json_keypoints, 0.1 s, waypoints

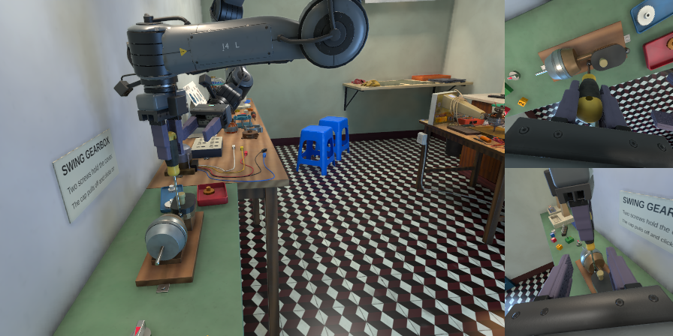R 260 -19 235, 32 91 -26, 94 -33 1, 52. L 296 85 225, -1 0 -100, -45 -89 1, 30. Base. Camera 120 704 409, 1 -94 -35, -100 1 -4
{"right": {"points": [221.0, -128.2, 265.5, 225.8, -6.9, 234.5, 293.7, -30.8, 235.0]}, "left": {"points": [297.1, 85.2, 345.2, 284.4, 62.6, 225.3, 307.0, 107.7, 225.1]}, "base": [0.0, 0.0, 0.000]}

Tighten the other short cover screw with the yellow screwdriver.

{"right": {"points": [220.6, -128.5, 266.3, 225.6, -7.4, 234.4, 293.4, -31.6, 234.7]}, "left": {"points": [295.6, 85.0, 342.1, 290.5, 76.0, 222.1, 299.8, 94.0, 222.1]}, "base": [0.1, -0.1, 0.000]}
